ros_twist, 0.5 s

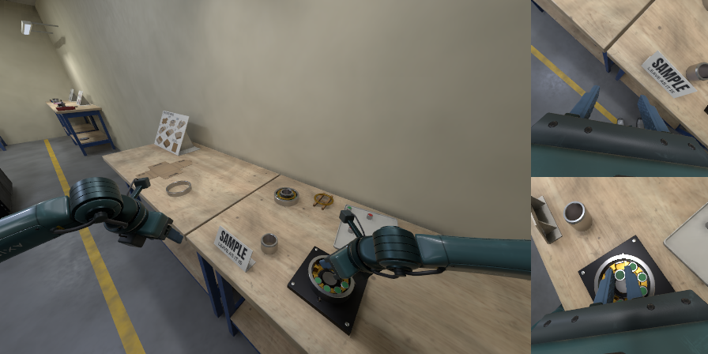R 423 -179 79, 47 26 -84, 49 -87 0, 19. L 455 257 149, 43 -9 -90, -18 -98 1, 68. Base. Head -1 29. Camera 120 -2 516, 87 -2 -49, -2 -100 0

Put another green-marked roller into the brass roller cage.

right_twist: {linear: {x: 0.034, y: 0.021, z: -0.013}, angular: {x: 0.00, y: 0.00, z: 0.00}}
right_gripper: {position: 0.015}
left_twist: {linear: {x: 0.000, y: 0.000, z: 0.000}, angular: {x: 0.00, y: 0.00, z: 0.00}}
left_gripper: {position: 0.068}
cmd_vel: {linear: {x: 0.000, y: 0.000}, angular: {z: 0.000}}
head: {pan: 0.00, tilt: 0.00}
